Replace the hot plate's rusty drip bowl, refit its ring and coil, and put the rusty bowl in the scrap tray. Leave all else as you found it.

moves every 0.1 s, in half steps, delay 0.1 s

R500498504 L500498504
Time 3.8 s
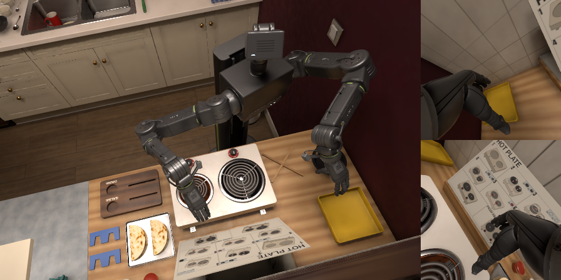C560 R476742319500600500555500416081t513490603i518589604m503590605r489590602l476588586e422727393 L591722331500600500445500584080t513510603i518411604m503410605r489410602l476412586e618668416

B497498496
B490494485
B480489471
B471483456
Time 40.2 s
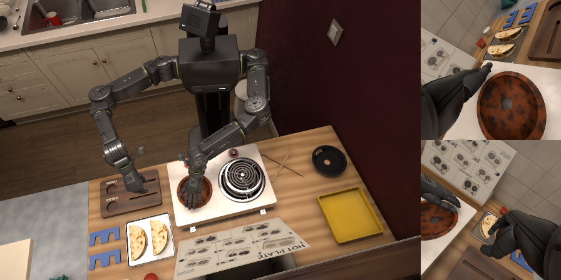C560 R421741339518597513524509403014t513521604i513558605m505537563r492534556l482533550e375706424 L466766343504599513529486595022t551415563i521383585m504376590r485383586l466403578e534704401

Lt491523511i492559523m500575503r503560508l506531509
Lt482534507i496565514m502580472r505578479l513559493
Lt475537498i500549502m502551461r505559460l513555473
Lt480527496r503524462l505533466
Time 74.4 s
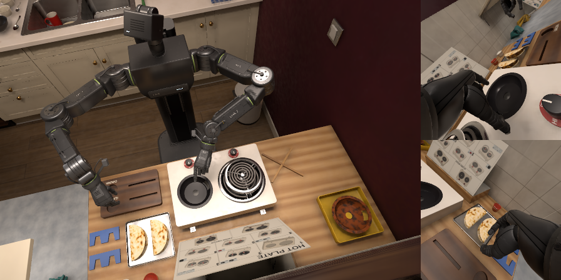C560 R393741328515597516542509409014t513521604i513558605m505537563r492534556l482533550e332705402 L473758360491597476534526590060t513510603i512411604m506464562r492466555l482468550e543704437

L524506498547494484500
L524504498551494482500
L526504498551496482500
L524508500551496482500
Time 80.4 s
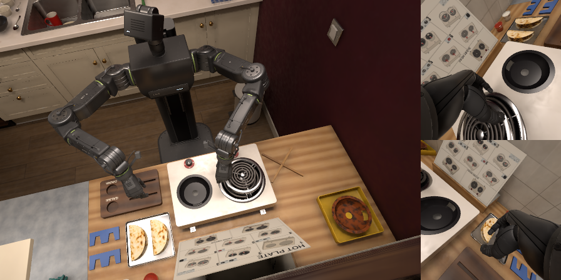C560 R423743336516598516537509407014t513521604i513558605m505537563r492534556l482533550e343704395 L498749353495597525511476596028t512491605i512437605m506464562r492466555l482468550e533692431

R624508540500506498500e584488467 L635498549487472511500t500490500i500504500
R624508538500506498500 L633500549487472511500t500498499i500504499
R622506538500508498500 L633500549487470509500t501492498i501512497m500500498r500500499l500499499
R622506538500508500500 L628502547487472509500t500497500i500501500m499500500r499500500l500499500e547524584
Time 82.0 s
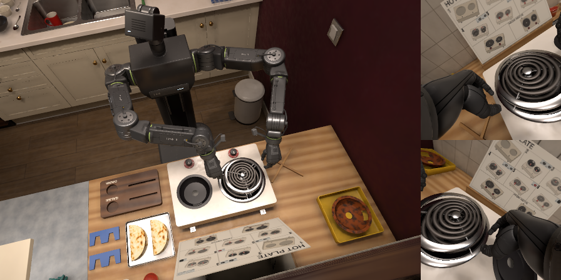C560 R495755357518597513524509403014t513521604i513558605m505537563r492534556l482533550e406704389 L543757368477597504479491597012t513479605i513443605m505464563r491466556l482467550e556703464

R496504502
hold
hold
hold
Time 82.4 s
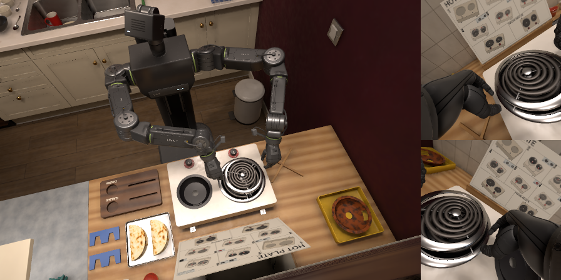C560 R495757357518597513524509403014t513521604i513558605m505537563r492534556l482533550e406706389 L543757368477597504480491597012t513479605i513443605m505464563r491466556l482467550e556703464

hold
R494498500
R492498501 L496498500
hold
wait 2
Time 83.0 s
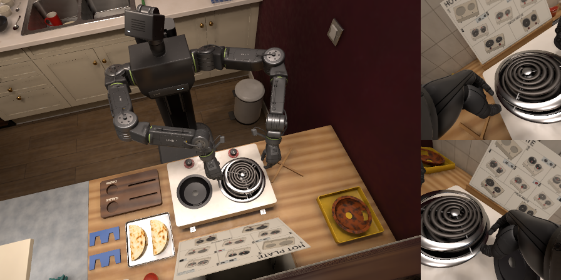C560 R495757357518597513524509403014t513521604i513558605m505537563r492534556l482533550e406706388 L543757368477597504480491597012t513479605i513443605m505464563r491466556l482467550e556703464

hold
R500506502 L496506498
R502514504500502500500 L494514497
R502518504 L494518497500500498500
R504516504 L492514497
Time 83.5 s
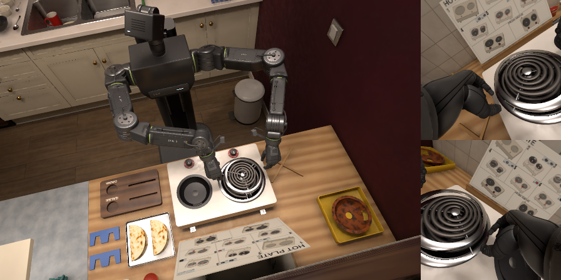C560 R495758357518597513524509403014t513521604i513558605m505537563r492534556l482533550e406706389 L543758368477597504479491597012t513479605i513443605m505464563r491466556l482467550e556703463

R504508504 L490508499
R506504505 L488502499
R506500505e512514503 L486498499
R506498505e512518503 L488498499
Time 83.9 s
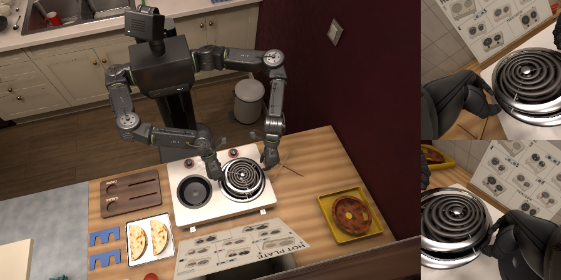C560 R496760357518597513523509403014t513521604i513558605m505537563r492534556l482533550e408708389 L542761367478597504479492597013t513479605i513443605m505464563r491466556l482467550e556703462

R504498504 L490498501
hold
Li500499500
Ri500500501
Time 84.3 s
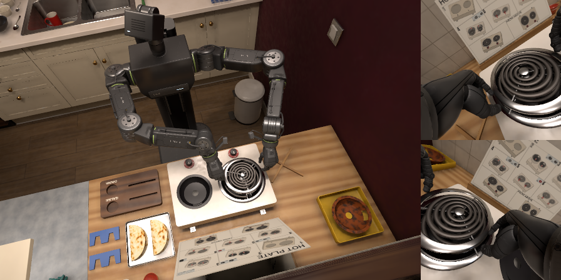C560 R497760357518597513523509403014t513521604i512558605m505537563r492534556l482533550e409710389 L541761367478598504479492597013t513479605i512443605m505464563r491466556l482467550e556703462

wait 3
R500498502 Li501500501
R500494502 L494494500
R500488502i501501500 L494486500
R498470502 L492468501i501500500
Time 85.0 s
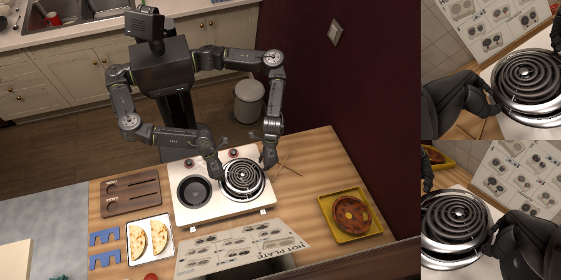C560 R497760357518597513523509403014t513521604i512558606m505536562r492534556l482533550e409710389 L541760367478598504479492597013t513479605i512442606m505464563r491466556l482467550e556703462

R490456501 L486454499
R459456495 L455456492e491476483
R425470486i501499499 L420470483e483474465
R396484477 L390484475i502501499e476472450
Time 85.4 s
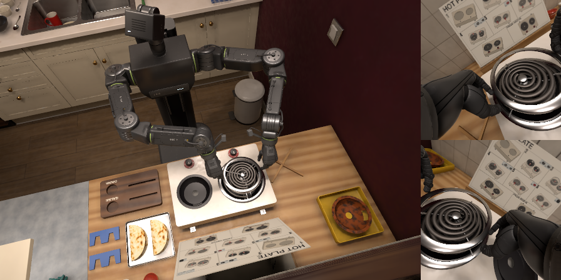C560 R494754357518598513523508403014t513521604i512559606m505537563r492534556l482533550e407707389 L537754366478598504479492597014t513479605i512441606m505464563r491466556l482467550e555701461

R383494472i501499500 L377492470i502502499
R379496472 L375494470
R382496476i502498500e389494493 L375496472
R382496476 L375496472i501501500
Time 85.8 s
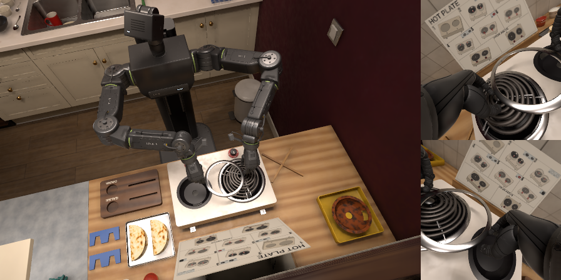C560 R475753351519597512523508403014t513521604i512559605m505537563r492534556l482533550e388706385 L518753361479598504479491597013t513479605i513442605m505464563r491466556l482467550e551697453

R382496476 L375496472e450480428
R382498476 L375498472e444480426
R386504475 L379502474e440484429
R406524480 L398522478e449502438
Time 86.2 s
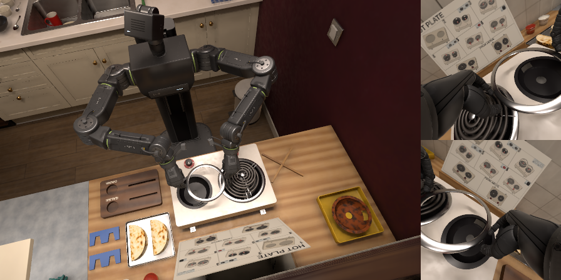C560 R454752347519597512523508403014t513521604i513557605m505537563r492534556l482533550e369705385 L498753356479598504479491597013t513479605i513442605m505464563r491466556l482467550e543693441

R433544488 L424542484e460512451
R463560495i501499501 L457560492498502502500
R486566501 L480566498
R498558504 L492558501
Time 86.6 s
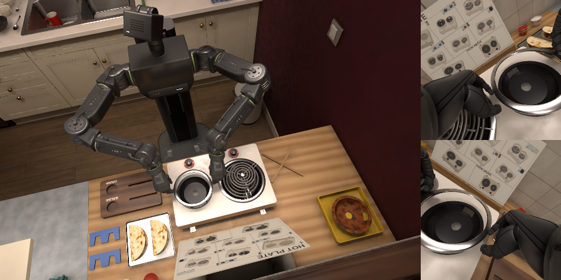C560 R443760344519597513523508403014t513521604i513558606m505536562r492534556l482533550e358708388 L486761353479598504479491597013t513479605i513442605m505464563r491466556l482467550e536694433

R502544504i501499500 L496544502i501502501
R502524504 L496524502
hold
hold
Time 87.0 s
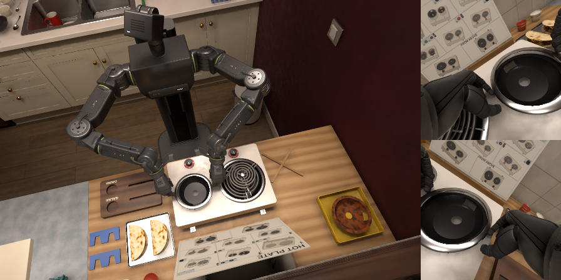C560 R442768344518597513523509403014t513521604i513557606m505536562r492534556l482533550e358713388 L486768353478598504479492597013t513479605i513442606m505464563r491466556l482467550e536699431

hold
R504500506i501500499 L496500504i501501499
R504502506 L498502504
R507504507 L499504506
R507506507 L499506506
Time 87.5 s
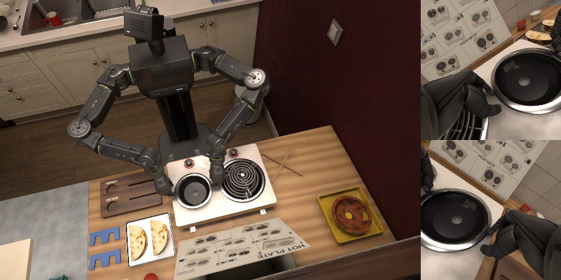C560 R442768344518597513523509403014t513521604i513557605m505537563r492534556l482533550e358713388 L486768353478598504479492597013t513479605i513443605m505464563r491466556l482467550e536699431

R505506508 L499506506
R504506506 L498506504
R502504506 L496504502
R502504504 L496504502
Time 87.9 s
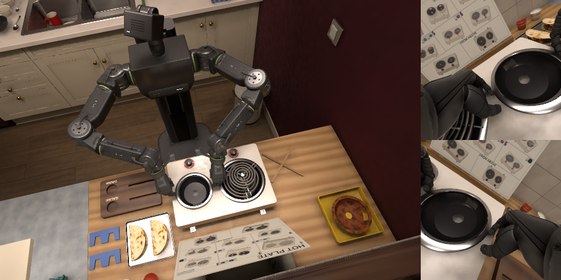C560 R443769345518597513523509403014t513521604i513558605m505537563r492534556l482533550e358714387 L486770354478598504479492597013t513479605i513443605m505464563r491466556l482467550e536700431

Ri501499501 L496502502
hold
R500500504 L500498504i501500500
R496500502 L504498504
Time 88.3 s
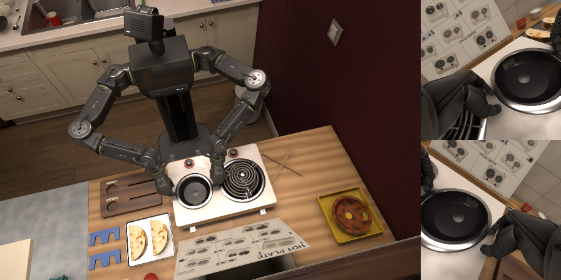C560 R443770345518597513523509403014t513521604i513558605m505537563r492534556l482533550e358714388 L486771354478598504479492597013t513479605i513443605m505464563r491466556l482467550e536700431

R492500501 L508498503
R490498501 L508498503
R492498501 L506498503i499500500
Ri499500499
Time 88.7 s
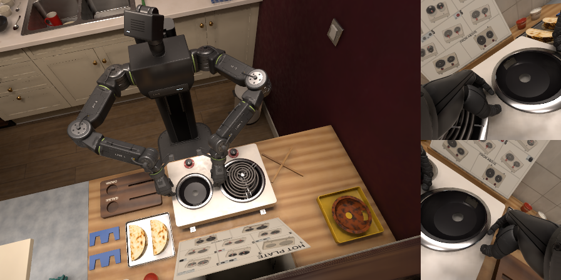C560 R442770345519597513523509403013t513521604i514557606m505536562r492534556l482533550e357714388 L487771354478597504480492598013t513479605i514443605m505464563r491466556l482467550e537700432

hold
hold
L500500502
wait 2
L502500504
R500500504
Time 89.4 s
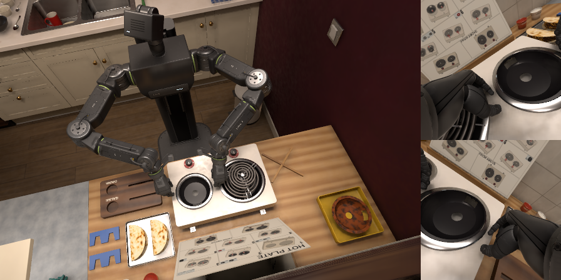C560 R442770345519597513523509403013t513521604i513557605m505537563r492534556l482533550e357714388 L488771354478597504480492598013t513479605i513443605m505464563r491466556l482467550e537701432

hold
hold
hold
R500498502 L498498504
R500498500 L494496504
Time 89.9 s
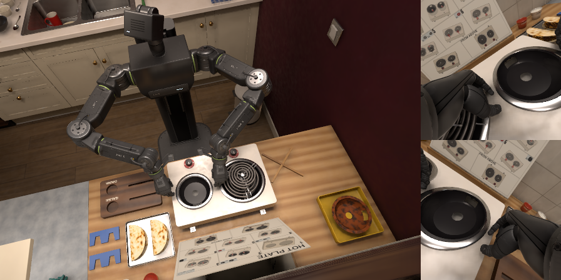C560 R442770345519597513523509403013t513521604i513557605m505537563r492534556l482533550e357714388 L488771354478597504480492598013t513479605i513443605m505464563r491466556l482467550e537701432

R502496500 L492496503
R504498502 L492498501e491494493
R506498503 L492500501
L494500500
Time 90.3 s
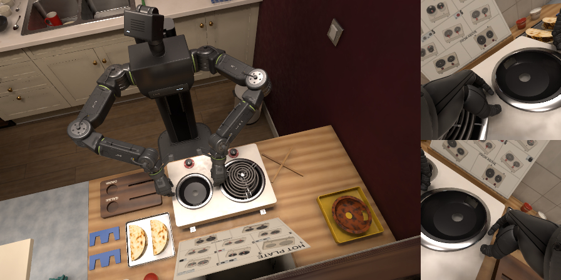C560 R442770345519597513523509403013t513521604i513557605m505537563r492534556l482533550e357714388 L487771354478597504480492598013t513479605i513443605m505464563r491466556l482467550e537700432

R504498502
hold
R502500500 L500498500
R502500500
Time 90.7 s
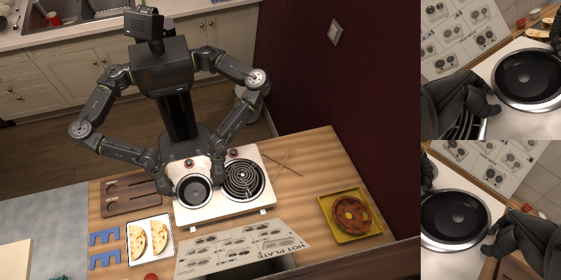C560 R443770345519597513523509403013t513521604i513557605m505537563r492534556l482533550e358714388 L487771354478597504480492598013t513479605i513443605m505464563r491466556l482467550e536700431

hold
L500500502
R498498502 L502500504
R494498502 L506500503
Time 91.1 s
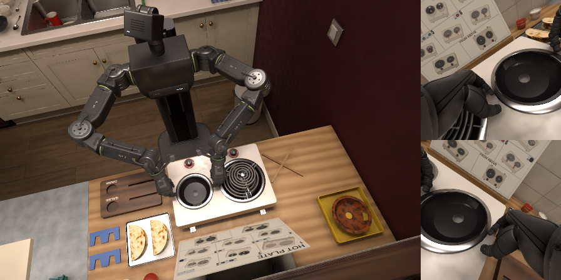C560 R443770344519597513523509403013t513521604i513557605m505537563r492534556l482533550e358715387 L487771354478597504480492598013t513479605i513443605m505464563r491466556l482467550e536700431

R492498501 L508498505
R492498501 L506498503
R494498500 L504498504
hold
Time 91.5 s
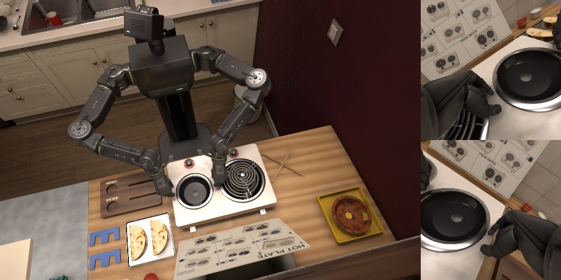C560 R442770344519597513523509403013t513521604i513557605m505537563r492534556l482533550e358715388 L488771354478597504480492598013t513479605i513443605m505464563r491466556l482467550e537700432

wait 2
R496494500500498500500t500496500i500504500 L500494506500498500500t500503500i500497500
R494488499500494500500t500491500i500510500 L501488508500494500500t500508500i500491500
R494474497t500486500i500515500 L499474510t500513500i500486500
R496460496498494500500t500483500i500517500e498476500 L499458508500494500500t500517500i500483500e500494502
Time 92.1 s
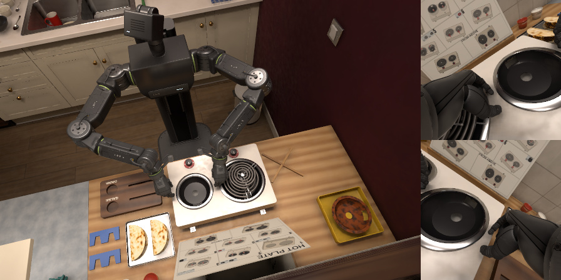C560 R441770344518597513524509403019t513518604i513561605m505537563r492534556l482533550e357714388 L488770355478597503479492597017t513482605i513440605m505464563r491466556l482467550e537700432

R500440500t500482500i500518500 L496440504t500518500i500483500e499470508
R508428503t500482499i500517499 L498428504t500518499i500483499
R533428509500500498500 L512428505498498502500t500514498i500487498
R559440515500502496500t500493499i500505499 L535440509496496502500
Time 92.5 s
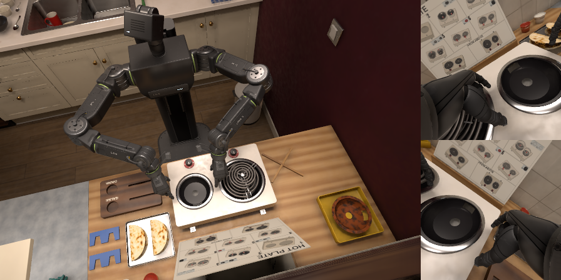C560 R441761343518597513527508404051t513496605i513584605m505537563r492534556l482533550e356709388 L488761355478597503476492597049t513503605i513418605m505464563r491466556l482467550e538695434

R588462519500504494500 L561462511494496504500
R608482521497506492500 L580482515495494506500
R616496522497506490500e593502484 L590498517495494508500e543516553
R618502524497506488500e597504488 L592502516493494509500e541518555
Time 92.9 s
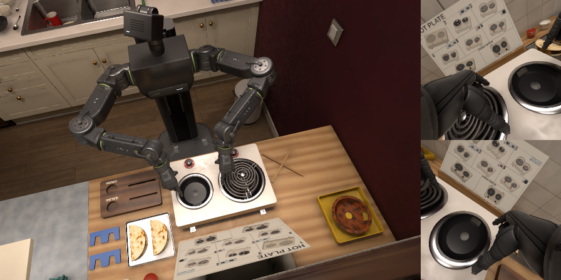C560 R454753345521597513525507403061t513490603i513589604m505537563r492534556l482533550e366707386 L496753356475597500474494596060t513511603i513413604m505464563r491466556l482467550e543694441

R617502526497506488500e602506494 L590502517493494507500
R617502526497506488500e602510499 L588500519493494507500
R619500526497506488500e607514505 L590500519493494507500
R618500524495506488500e607516511 L590500517493494507500
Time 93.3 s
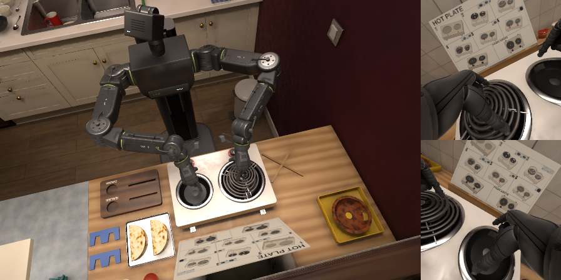C560 R475753349527596511522505403061t513489603i513589604m505537563r492534556l482533550e383707384 L512754359471595495471496596060t513511603i513413604m505464563r491466556l482467550e550697451

R618500524495506488500e608514519 L590500517493494509500
R612504523495508488500e606516525 L586502517493494507500
R590510521497506490500e586526525 L569510514495494506500
R563514515497504492500e564534519 L549512510
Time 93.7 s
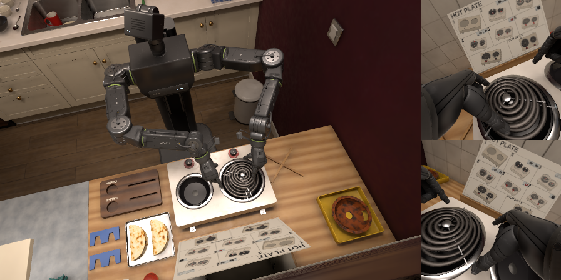C560 R496754353533594508519502402061t513489603i513589604m505537563r492534556l482533550e402709387 L528754361466593489467499595060t513511603i513413604m505464563r491466556l482467550e555701460

R533512507e533528513 L525512506
Re517518507
hold
hold
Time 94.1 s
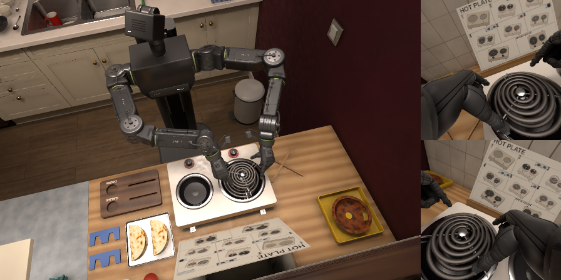C560 R505756355536593507517501401061t513489603i513589604m505537563r492534556l482533550e410713390 L535756362465593487466500594060t513511603i513413604m505464563r491466556l482467550e556703463

L496498502498500500500
hold
hold
hold
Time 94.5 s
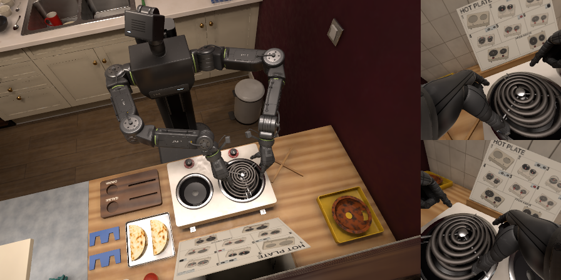C560 R505756354536593506517500401061t513489603i513589604m505537563r492534556l482533550e410714390 L535756362465593487466500594060t513511603i513413604m505464563r491466556l482467550e556703463

hold
L496498502
R494498500 L494496502
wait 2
L496498500
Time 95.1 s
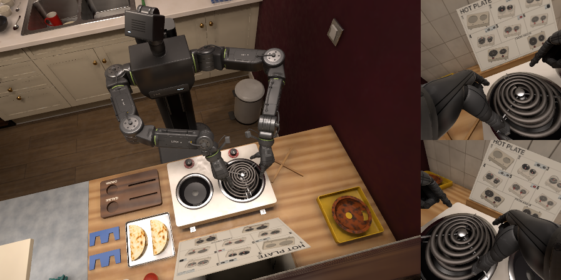C560 R505756354536593506517500401061t513489603i513589604m505537563r492534556l482533550e409714389 L534756362465593487466500594060t513511603i513413604m505464563r491466556l482467550e556703463

hold
hold
R498518504 L496516500
R500532504500502498500 L494532500
R502536506 L492534499
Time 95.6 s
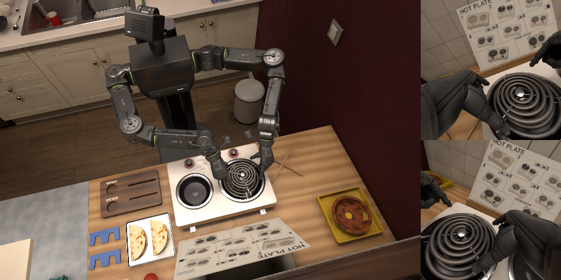C560 R505756354536593506517500401061t513489603i513589604m505537563r492534556l482533550e409714389 L534757362465593487466500594060t513511603i513413604m505464563r491466556l482467550e556703463

R504522504 L490522497
R506510503 L488510499
R506500503 L486502499
R508498503 L486498499
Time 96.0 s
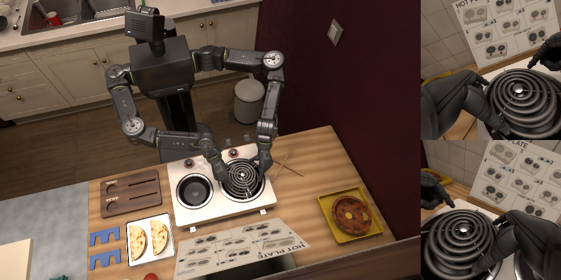C560 R506762355537593506516500401061t513489603i513589604m505537563r492534556l482533550e410717390 L533762361465593487466500594060t513511603i513413604m505464563r491466556l482467550e556705462

R508496503 L488496499
R504498504 L490498499
hold
hold
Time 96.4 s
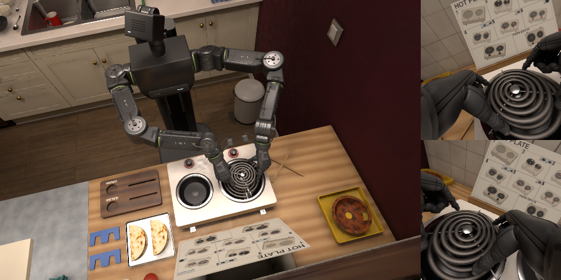C560 R508761355537593506516500401061t512489603i513589604m505537563r492534556l482533550e412717391 L531762361465593487466500594060t512511603i512413604m505464563r491466556l482467550e556705461

hold
R500498502t501508502i500496501 Lt502495501i501504501
Rt501517504i500488504m500500498r500500498l500500498 L494498500t502487503i501513503m500500498r500500498l501500498
Rt502526504i501479504m500500497 Lt502478504i501521504m500500497
Rt503528503i501476504r500500497l501500498 Lt502475504i501523503r500500497
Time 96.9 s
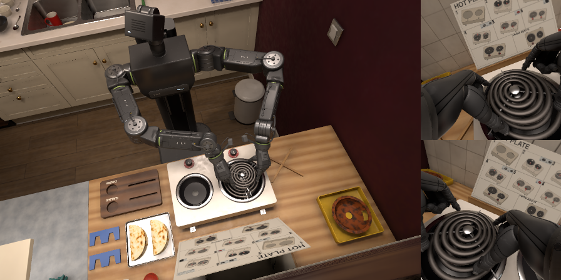C560 R508761355537593506516500401058t510491604i512588604m505537562r492534555l482533550e412717391 L531762361465593487466500594058t511510603i512414605m505464562r491466555l482467550e556705461

Rt506527502i502475504m500500497l501500498 Lt504473504i502525502m500500497l500500498
Rt509525501i502476503m500500497r500500498 Lt507476503i503524501r500500498
Rt512522501r499500498l500500498 Lt509477503m500500497r500500498l500500498
Rt512521501m500500497r499500498l500500498 L490500501i504521501r500500498l501500498
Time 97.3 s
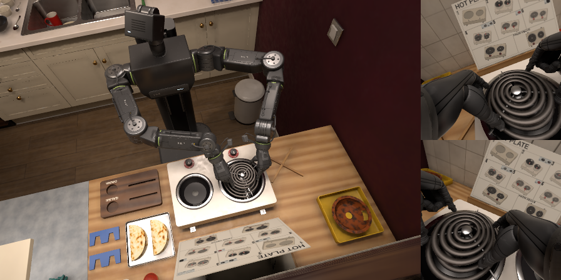C560 R507761355537593506516500401045t505501605i510580606m505537558r492534552l483533547e412717391 L532761361465593487465501594048t506503605i510421606m505464558r492466553l482467548e556705461

R506494505 L490494501
R504488506t512520500m500500498r500500498l500501498 L488488499500502500500t510479502m500500497r500500498l500499498
R497478506m500500498r500501498 L480480498
R480472506 L464472497
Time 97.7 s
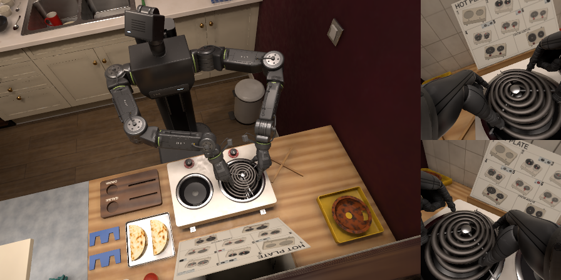C560 R507761354537593506516500401043t506502605i510579606m505537555r491534550l482533546e412717391 L532761361465593487465500594047t507501605i509419606m505464556r492466551l483467546e556704461

R450476502 L433476496t510481502i504524501m500499498r500499498l500500498e488480473
R422486501t513518501i503480502m500501499r500501498l500501499 L405484492
R402494498500500500500e407494474 L385494490500504500500
R395498497502502500500e402492478 L379498488
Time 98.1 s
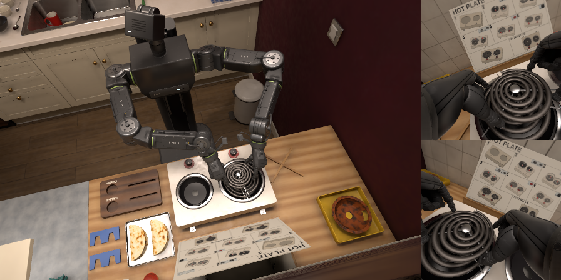C560 R500757354537593505516499401042t506504605i509580606m505537554r492535548l482534544e404715387 L525758360465593487466500594047t507501605i509419606m505463553r492466548l482466543e554702458

R395500497 L379498488
R397500497t506519500i504482502r500501499l500500499 L381498490498504502500i504523501r500499499l500499500
R397498497 L379498490
R397498497500500498500 L379498488e456490431
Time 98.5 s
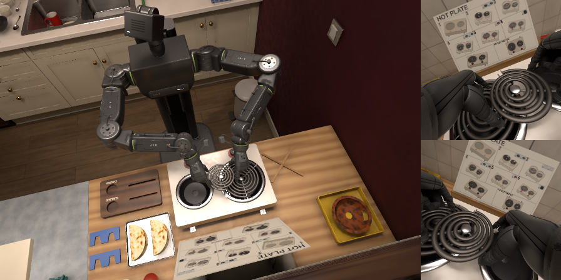C560 R481757352537593505514500401042t507504605i509579606m505538553r492536547l482535543e385714384 L506758358465593488467500594047t507501605i509420606m505463553r492465548l482466543e550700450

R395500497 L379498488e450486430
R398502499502500500500 L381498488500504502500
R410508500t510516500i504480502e421498515 L391504491
R428514500504500502500 L409514492502504502500
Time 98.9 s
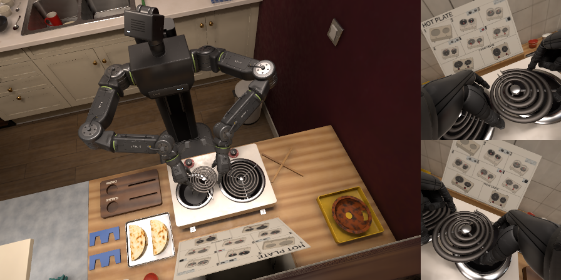C560 R462757350537593504513499401041t505506605i509580606m505538553r492536546l481535542e367714385 L487758356465593488468500595047t507502605i509420606m505463553r492465547l482465543e543698439

R456524502506498500500 L439524495504502502500t512480502r500499500
R482530503506498500500 L466530499504502504500
R500526506506498500500 L482524500
L490512501
